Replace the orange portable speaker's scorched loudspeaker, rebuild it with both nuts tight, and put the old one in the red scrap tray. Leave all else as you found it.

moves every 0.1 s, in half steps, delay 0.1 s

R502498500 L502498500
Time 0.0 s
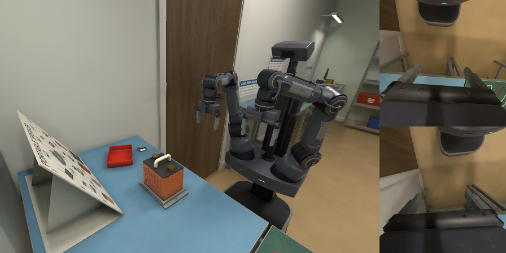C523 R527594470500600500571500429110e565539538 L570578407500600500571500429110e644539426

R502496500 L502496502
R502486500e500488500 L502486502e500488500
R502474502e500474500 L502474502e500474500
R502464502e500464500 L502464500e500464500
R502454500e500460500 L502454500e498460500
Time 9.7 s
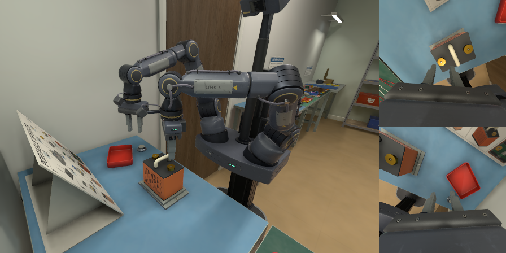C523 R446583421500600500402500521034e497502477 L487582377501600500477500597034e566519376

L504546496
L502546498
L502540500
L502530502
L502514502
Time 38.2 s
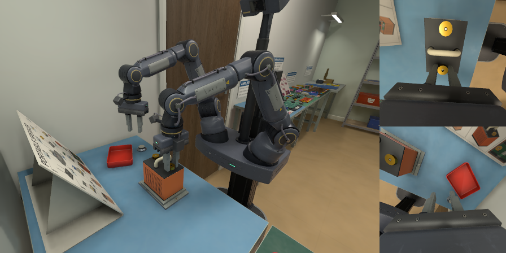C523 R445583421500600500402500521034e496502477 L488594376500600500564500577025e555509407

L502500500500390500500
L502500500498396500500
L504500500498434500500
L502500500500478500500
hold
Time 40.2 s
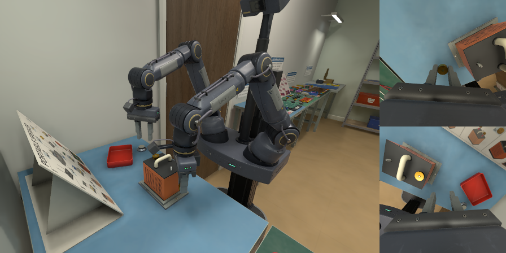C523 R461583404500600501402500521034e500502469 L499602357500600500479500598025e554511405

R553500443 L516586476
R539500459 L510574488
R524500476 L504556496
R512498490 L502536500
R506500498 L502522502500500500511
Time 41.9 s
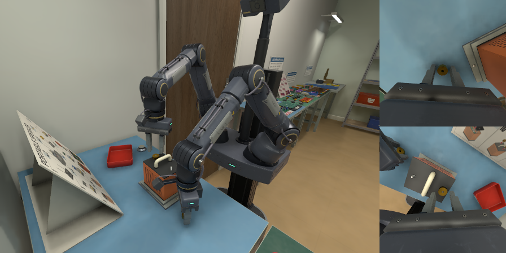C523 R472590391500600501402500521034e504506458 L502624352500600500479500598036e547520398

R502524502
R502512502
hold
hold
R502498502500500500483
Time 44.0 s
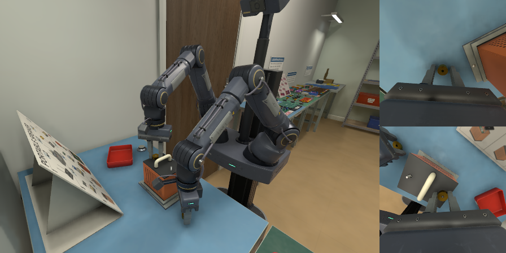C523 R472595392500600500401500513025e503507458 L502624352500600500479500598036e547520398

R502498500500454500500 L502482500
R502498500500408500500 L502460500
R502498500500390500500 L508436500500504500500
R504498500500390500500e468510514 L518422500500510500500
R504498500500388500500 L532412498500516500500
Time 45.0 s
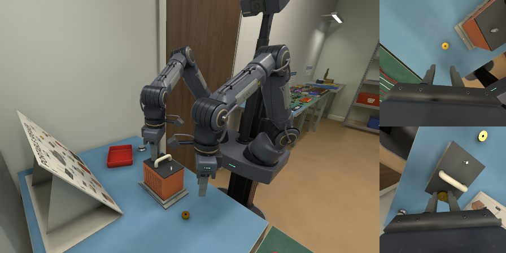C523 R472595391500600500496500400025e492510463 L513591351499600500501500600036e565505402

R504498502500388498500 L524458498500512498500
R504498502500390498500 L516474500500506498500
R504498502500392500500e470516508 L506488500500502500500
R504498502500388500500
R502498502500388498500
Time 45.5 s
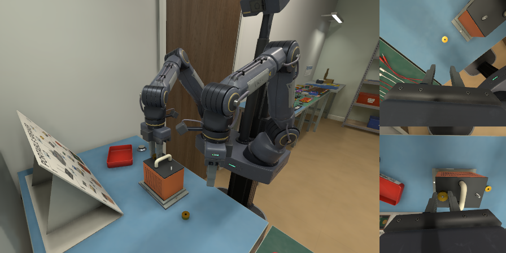C523 R472595391500600500590500455025e484513466 L517583350500600500508500600036e572501402

R502498502500392498500
R504498502500392500500 L502498502
R504498502500390500500
R502498502500388500500
R502498502500392500500
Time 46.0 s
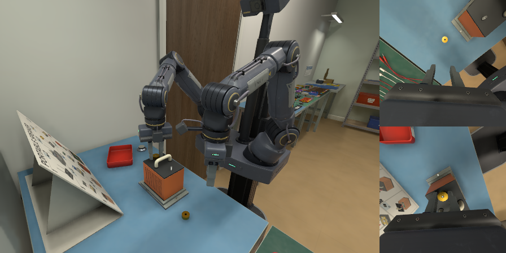C523 R472595391500600500590500545025e480516467 L517583350500600500508500600036e572501402

R502498502500390500500e474524504
R502498502500392500500
R502498502500392500500
R502498502500390500500
R502498502500388500500
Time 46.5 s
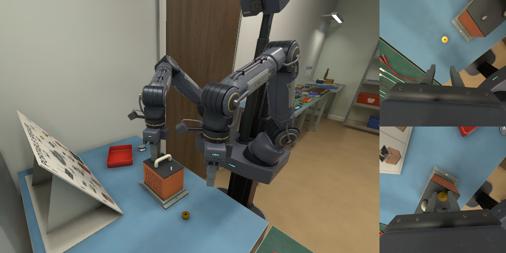C523 R472595391500600500498500600025e473522469 L517583350500600500508500600036e572501402

R502498502500392500500
R502498502500390500500
R502498502500392500500e478528500
R502498500500392500500
R502498500500400500510
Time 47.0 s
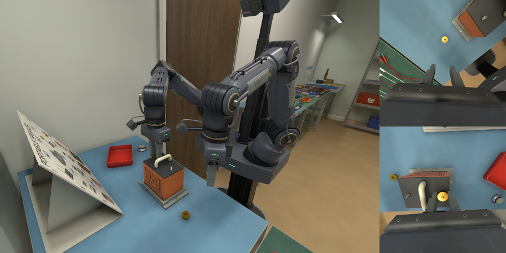C523 R472595392500600500418500558025e469527469 L517583350500600500508500600036e572501402

R502498500500438500507
hold
hold
R502498500500500500500
hold
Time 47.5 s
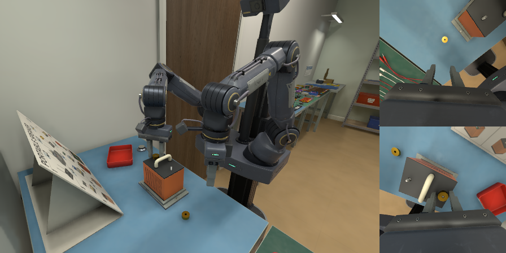C523 R472595391500600500403500523032e467529469 L517583350500600500508500600036e572501402

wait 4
R500500502
hold
hold
R502498502
hold
R502498502500508500500 L502498502500508500540
R502498502500546500500 L502498502500544500540
R502498500500586500500 L502498500500580500540
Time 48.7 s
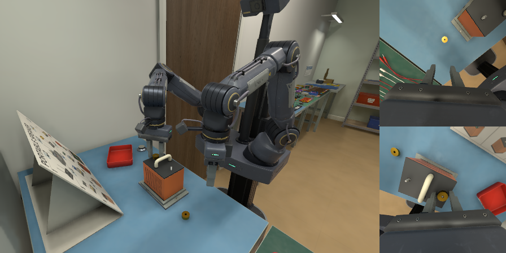C523 R472595392500600500403500526032e467529469 L517583350500600500511500599036e572501402

R502498500500606500500 L502498500500598500540
R502498500500610500500e514484496 L502498500500600500540
R502498502500612500500 L502500502500602500540
R502498502500610500500 L500500502500600500540
R502498502500610502500 L500498502500602500534
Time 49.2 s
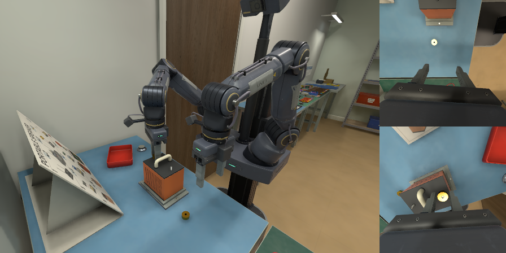C523 R472595391500600500464500593032e471524469 L517583350500600500583500556076e577501397

R502500502500610500500 L502498502500602500500
R502498500500610500500e514488494 L502498502500602500500
R500498502500610500500 L502498502500600500500
R502498502500612500500 L502498500500602500500
R502498502500610500500 L502498500500600500500
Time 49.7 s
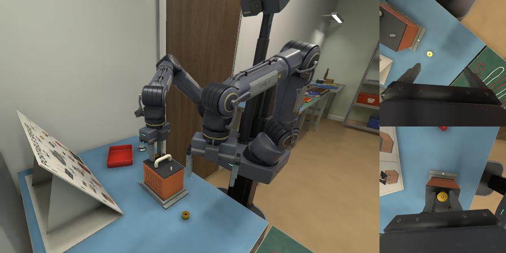C523 R472595391500600500563500578032e477519468 L517583350500600500593500464110e581502392

R502498500500610500500 L500498502500600500500
R500500500500610500500 L500500502500602500500
R500498502500610500500 L502500502500602500500
R500498502500612500500 L502498502500602500500
R502498502500612500500e516492492 L502498502500602500500
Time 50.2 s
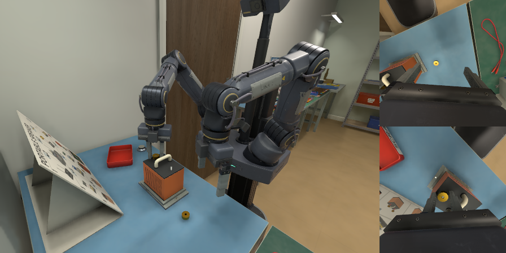C523 R472595391500600500597500475032e484513466 L517583350500600500515500401110e585504386

R502498502500610500500 L500498502500602500500
R502498502500610500500 L500498502500602500500
R502498502500610500500 L502498500498592500500
R500500502500610500500 L502500502498558500500
R500498502500610500500
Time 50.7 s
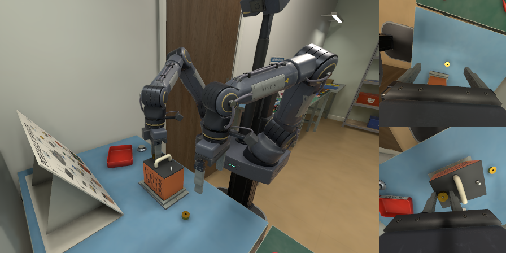C523 R472595392500600500537500407032e489511464 L517583350500600500436500423110e587505383

R500498500500610500500
R502498500500610500500 L500498502500500500500
R502498502500610500500
R502498502500612502500e520494490
R500500502500612502500 L502498502
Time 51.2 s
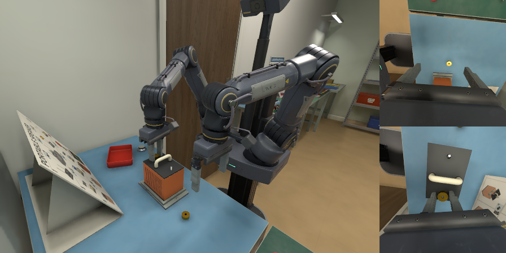C523 R472595391500600500431500428032e497508461 L517583350500600500429500429110e587505382

R500500502500612500500
R502498502500612500500
R502498502500600500500
R502498502500564500500
hold
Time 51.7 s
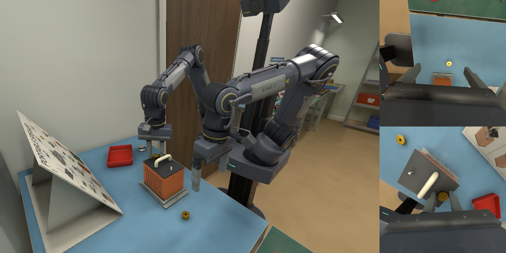C523 R472595391500600500401500511032e502507458 L518583350500600500429500429110e587505382

R500500502
R500500502500500500489
hold
hold
hold
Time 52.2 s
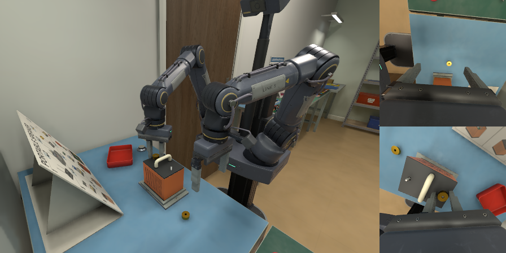C523 R472595391500600501402500521032e503507457 L518583350500600500429500429110e587505382

hold
hold
hold
R502498502500500500495
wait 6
R502498502500454500500
R502498502498406500500
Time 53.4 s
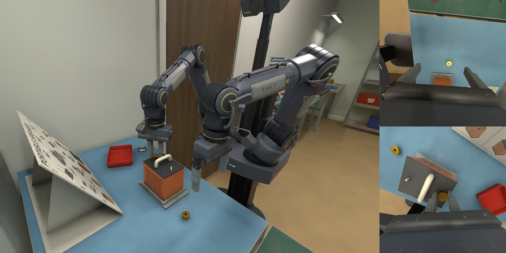C523 R472595391500600501401500517025e503507457 L517583350500600500429500429110e587505382

R502498502498390500500
R502498502500390500500
R502498502500390500500 L500500502
R502498502500388500500e468512512
R502498502500388500500
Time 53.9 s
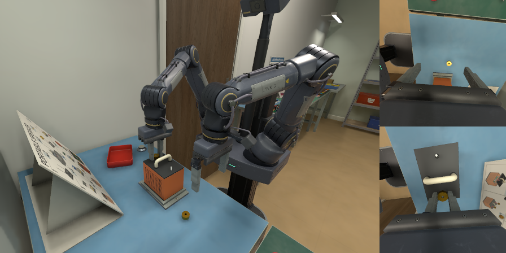C523 R472595391500600500443500418025e495508462 L517583350500600500430500429110e587505382

R502498502500390500500
R502498502500388498500
R502498502500388498500
R502498502500388500500
R502498502500388500500
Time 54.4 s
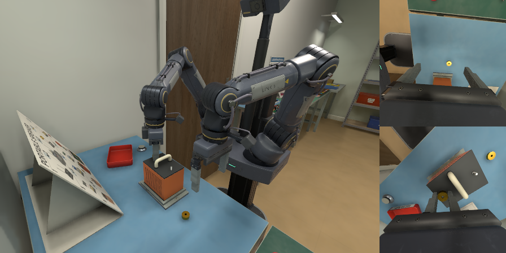C523 R472595391500600500532500405025e490511464 L517583350500600500430500429110e587505382

R502498502500390500500
R502498502500390500500e470516508
R502498502500390500500
R502498502500390500500
R502498502500388500500 L502498502
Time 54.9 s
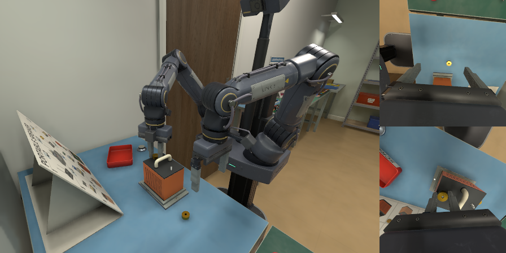C523 R472595391500600500598500480025e483514466 L517583350500600500429500429110e587505382

R502498502500390500500
R502498502500390500500
R502498502500388500500
R502498502500390500500
R502498502500390500500e474526504
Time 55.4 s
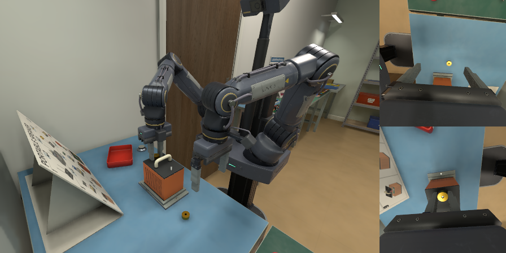C523 R472595391500600500566500575025e478518468 L517583350500600500429500429110e587505382

R502498502500388500500
R502498502500390500500
R502498502500388500500
R502498502500390500500
R502498502500390500500
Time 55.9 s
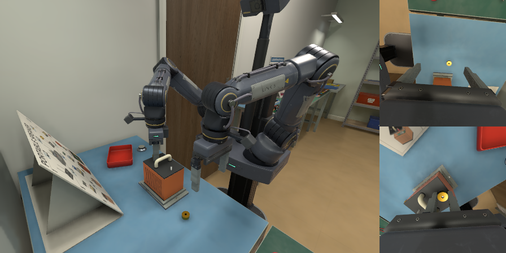C523 R472595391500600500468500595025e472523469 L517583350500600500429500429110e587505382

R502498502500392500500
R502498502500388500500e478528500
R502498502500396500510
R502498502500436500507
R502498502500476500500
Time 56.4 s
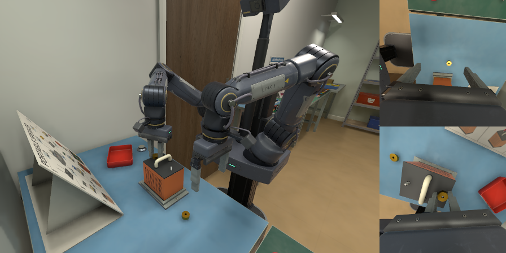C523 R472595391500600500403500525026e467529470 L517583350500600500430500429110e587505382

hold
hold
hold
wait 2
R500498502500546500500
R500498502500592500500
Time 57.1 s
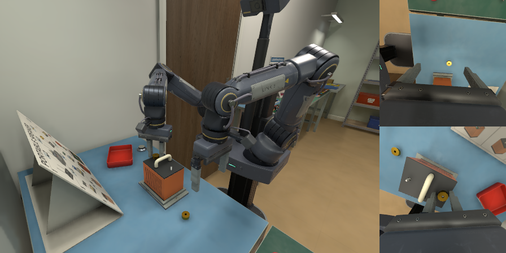C523 R472595392500600500403500523032e467529470 L517583350500600500429500429110e587505382

R502498500500610500500
R502498500500612500500
R500498502500612500500e514486496
R500498502500608500500
R502498502500610500500
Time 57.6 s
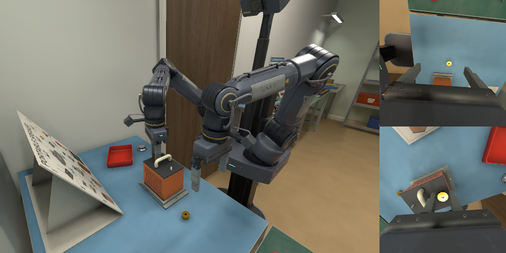C523 R472595391500600500464500593032e471524469 L517583350500600500430500429110e587505382

R502498502500612500500
R502500502500610500500
R502500502500610500500
R502498500500610500500e516488492
R500498502500610500500
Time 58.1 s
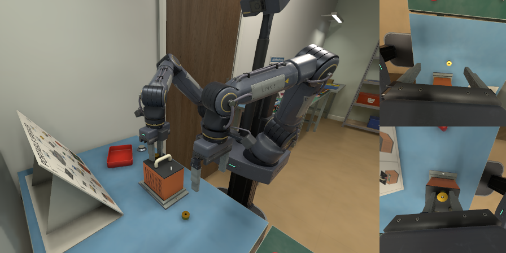C523 R472595392501600500562500578032e477519468 L517583350500600500429500429110e587505382

R500498502500610500500
R502498502500610500500
R502498502502610500500
R500498502500610500500
R500498500500610500500e516490492
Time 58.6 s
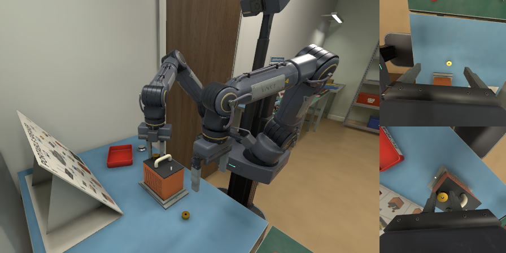C523 R472595392500600500597500475032e484513466 L517583350500600500430500429110e587505382

R502498502500610500500
R502500502500610500500
R502498502500610500500
R502498502500610500500
R500498500500610500500
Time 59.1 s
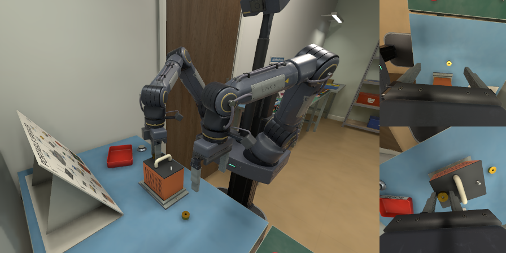C523 R472595392500600500528500404032e490510464 L517583350500600500430500429110e587505382

R500498502500610500500
R500498502500612502500e518494490
R502498502500610502500
R502500502500610500500
R502500502500610500500
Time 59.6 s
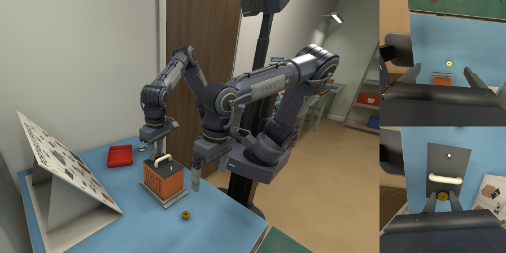C523 R472594391500600500439500421032e495508462 L517583350500600500430500429110e587505382

R500498502500610500500
R500498502500610500500
R502498500500602500500
R502498500500566500500
hold
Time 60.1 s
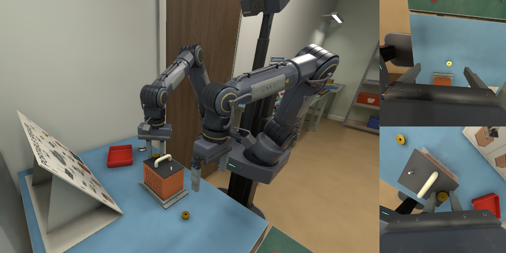C523 R472594391500600500401500517032e503507457 L517583350500600500429500429110e587505382

hold
R500500502500500502488
hold
hold
hold
